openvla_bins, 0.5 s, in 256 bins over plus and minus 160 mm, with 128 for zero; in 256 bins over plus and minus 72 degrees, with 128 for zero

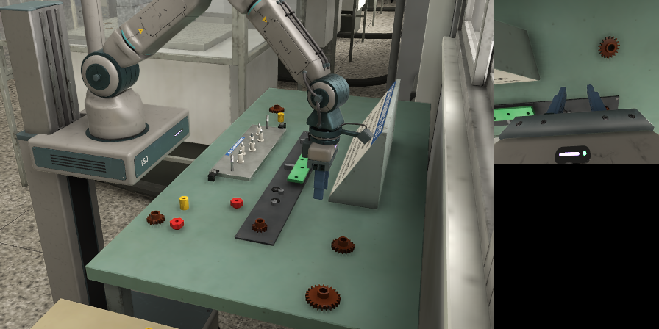R 166 55 1141, -1 90 43, -33 41 -85, 40. Base. Camera 632, 0 -90 -43

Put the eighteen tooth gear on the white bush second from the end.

154 174 74 128 128 128 92 128 128 128
